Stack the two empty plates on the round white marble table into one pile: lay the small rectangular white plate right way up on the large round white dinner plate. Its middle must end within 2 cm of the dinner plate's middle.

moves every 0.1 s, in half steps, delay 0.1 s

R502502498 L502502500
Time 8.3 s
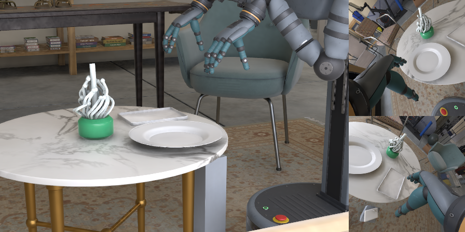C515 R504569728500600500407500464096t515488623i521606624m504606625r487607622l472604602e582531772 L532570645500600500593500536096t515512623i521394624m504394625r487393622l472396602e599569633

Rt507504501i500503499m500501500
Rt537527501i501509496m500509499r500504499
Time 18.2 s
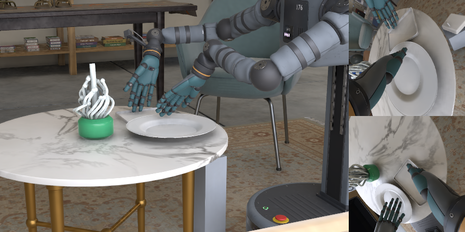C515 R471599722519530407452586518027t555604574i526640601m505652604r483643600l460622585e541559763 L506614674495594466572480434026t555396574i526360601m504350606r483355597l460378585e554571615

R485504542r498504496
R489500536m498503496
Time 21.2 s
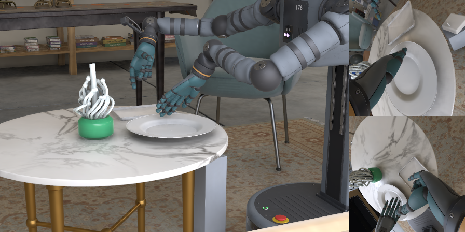C515 R469589729522531408448584516063t515493624i515599625m506544575r490540566l479539560e539555763 L506614674495594466572480434026t555396574i526360601m504350606r483355597l460378585e555572614

R516506492502474522500t500512494i500486487 L512500482e494484480
R518508490502472524500t500512487i501488484 L514500484
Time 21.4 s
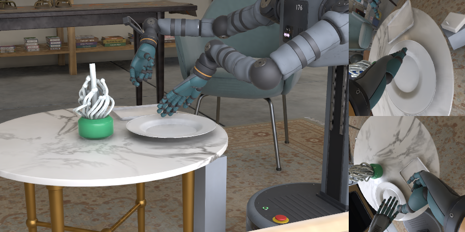C515 R470590728528533410441580511047t515503623i515586621m506544575r490540566l479539560e539556763 L507614672495594466572480434026t555396574i526360601m504350606r483355597l460378585e554570612

R518508490500472524500t501511485i502490489 L512500482
R516508490500472522500t501510488i502490495 L512500482
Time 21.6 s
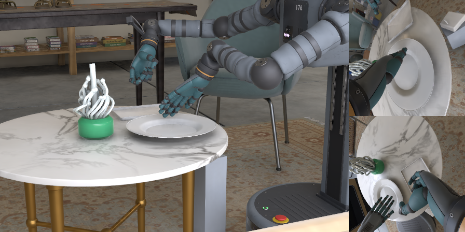C515 R473591727536537414431572503032t516513612i516577609m506544575r490540566l479539560e540557763 L509613670495594466572480434026t555396574i526360601m504350606r483355597l460378585e555570608

R516508490502472522500t501512494i501491499 L514500482
R514508492502472524500t501510498i501495500 L514498482
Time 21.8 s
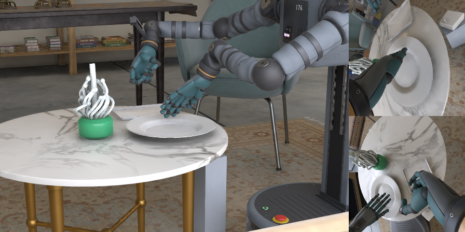C515 R474592726542541419425566495023t516519607i517570608m506544575r490540566l479539560e540558763 L510613668495594466572480434026t555396574i526360601m504350606r483355597l460378585e555570606

R514510492500470524500t500503500i500496500 L512498482
R514512492500470522500 L512500482
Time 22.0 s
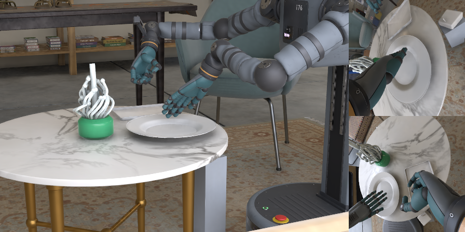C515 R476594725547546424420559486016t517524606i517568608m506544575r490540566l479539560e540559762 L511613666495594466572480434026t555396574i526360601m504350606r483355597l460378585e556570604

R514510492502472522500t500499500 L512498484
R514510494502472522500t501503500 L514498482
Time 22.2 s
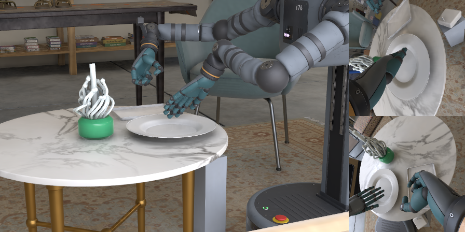C515 R477595724551550430418552478017t517523607i517567608m506544574r490540566l479539560e539560762 L512613664495594466572480434026t555396574i526360601m504350606r483355597l460378585e557570602

R512512494500472522500t501504500 L514498482
R510510492500472524500t500501499i500498499 L512498482
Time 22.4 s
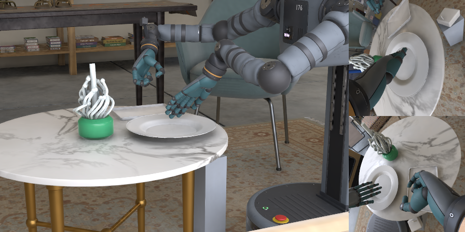C515 R479596724554555436417545469014t517526607i517567608m506543574r490540566l479539560e539560761 L514612662495594466572480434026t555396574i526360601m504350606r483355597l460378585e558570600

R510510492502472524500t500503498i501495498m500500498r500500498l500500498 L512498482
R510512494502472522500t500500499i500499500m499500500r500500499l501500500 L514498482
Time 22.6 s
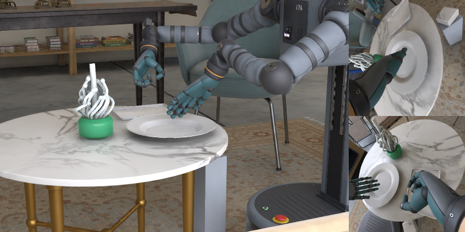C515 R479598724555560442417538460013t517526606i518565607m506543574r490540566l479539559e539561760 L515612660495594466572480434026t555396574i526360601m504350606r483355597l460378585e559570598

R510512494500472522500t500503500i500498500m500500499r500500499l500500499 L514500482
R508512492500472522500t500500501i499503501m500500501r500500501l500500501 L512500482
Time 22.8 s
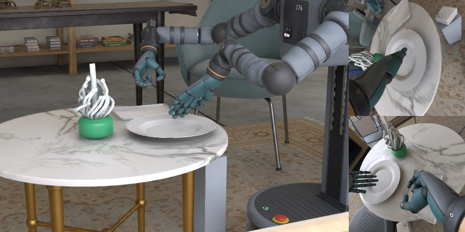C515 R480599723556565448419531451011t517527605i518564607m506543574r490540565l479539559e538562759 L516612658495594466572480434026t555396574i526360601m504350606r483355597l460378585e560570596

R506510492502472524500 L512498484e508504490
R506510494502472524500e494498496 L514498482e510504490
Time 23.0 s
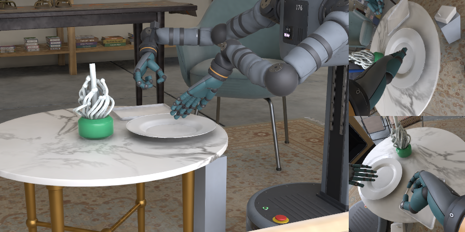C515 R481600723555570455422524442012t517528606i517566607m506543574r490540566l478539559e538563758 L518611656495594466572480434026t555396574i526360601m504350606r483355597l460378585e562571595

R506512494500472522500e492498494 L514498482
R504512494500472522500 L512500482
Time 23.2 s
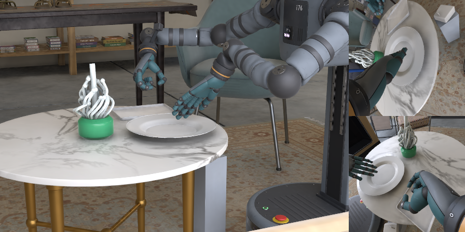C515 R481602722553575461427517434012t517528606i517566607m506543574r490540566l478539560e537563758 L519611654495594466572480434026t555396574i526360601m504350606r483355597l460378585e563571593

R504512492500472524500 L512500482
R504510492502472524500 L514500482
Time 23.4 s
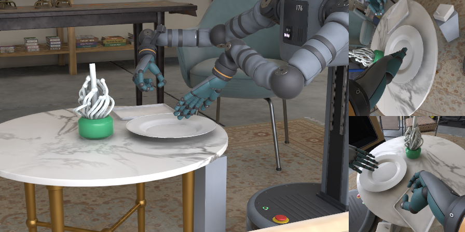C515 R481603722550580467434511426012t517528606i517566607m506543574r490540566l478539560e536563757 L520611652495594466572480434026t555396574i526360601m504350606r483355597l460378585e564571591

R502510492502472522500 L514500484
R500510492500472522500 L512500484
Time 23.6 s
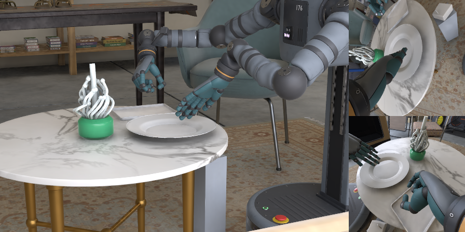C515 R481604721546584473441506419012t517528606i517566607m506543574r490540566l478539560e536564756 L522610650495594466572480434026t555396574i526360601m504350606r483355597l460378585e566571589

R500512492500472524500 L512502482
R500510492502472524500 L512502482
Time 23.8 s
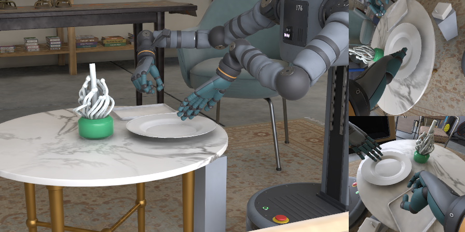C515 R481606721541588478450501413012t517528606i517566607m506543574r490540566l478539560e535564755 L523610648495594466572480434026t555396574i526360601m504350606r483355597l460378585e567571587

R500510492502472522500 L512500484
R500510492500472522500 L512502484
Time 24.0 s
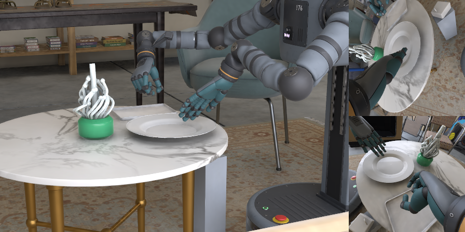C515 R480607720536592483460498408012t517528606i517566607m506543574r490540566l478539560e535565754 L524610647495594466572480434026t555396574i526360601m504350606r483355597l460378585e568571586

R498510492500472524500 L512504484
R498508490502472524500 L512502484
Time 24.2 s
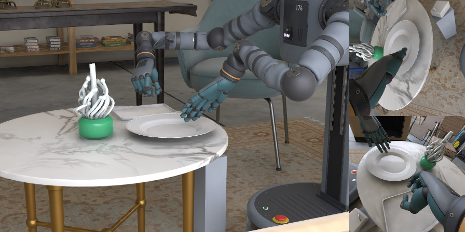C515 R479608719529595487471495404012t517528606i517566607m506543574r490540566l478539560e534565754 L525611645495594466572480434026t555396574i526360601m504350606r483355597l460378585e570571584

R498508490502472522500 L512502484
R496510490500472522500 L512504486
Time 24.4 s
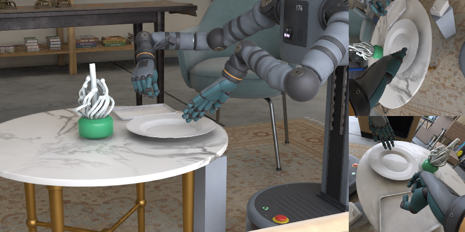C515 R479609718522597490482494402012t517528606i517566607m506543574r490540566l478539560e534566753 L526611643495594466572480434026t555396574i526360601m504350606r483355597l460378585e572571582

R496510490500472522500 L510506486
R496508490502472524500 L510506484
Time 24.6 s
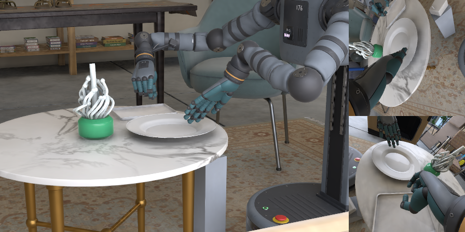C515 R478610718516598491491493401012t517528606i517566607m506543574r490540566l478539560e533566752 L527611642495594466572480434026t555396574i526360601m504350606r483355597l460378585e572571582

R496508488502472524500 L512506484
R496508488500470522500 L512508486
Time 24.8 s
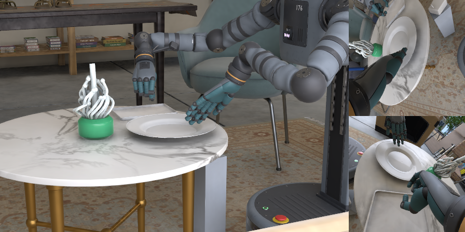C515 R477611716506600494505494400012t517528606i517566607m506543574r490540566l478539560e533567751 L528611640495594466572480434026t555396574i526360601m504350606r483355597l460378585e575571579

R494506488500472522500 L510508486
R494506488502472524500 L510508486
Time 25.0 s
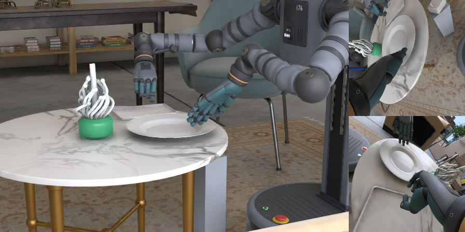C515 R475612715498600494517495402012t517528606i517566607m506543574r490540566l478539560e532567751 L529612638495594466572480434026t555396574i526360601m504350606r483355597l460378585e577571578

R496508488502472522500 L510508488
R498506490500478518500 L508508490
